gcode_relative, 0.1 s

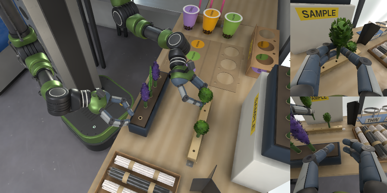R 582 -157 889, 88 32 -35, 35 -94 0, 20, tips 0 -19 146, 12 18 146, -12 18 147. L 745 50 920, 92 -17 -35, -19 -98 0, 5, tips 0 12 144, 12 -11 146, -12 -11 146. Base. Camera 901 -387 1524, -42 43 -80, 73 68 -3

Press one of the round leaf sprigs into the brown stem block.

T1 G91 G1 X19.2 Y7.3 Z-1.1 A0.1 B0.0 C0.9 S20.6
T2 G91 G1 X-16.8 Y3.3 Z14.4 A0.0 B0.0 C0.5 S0.0
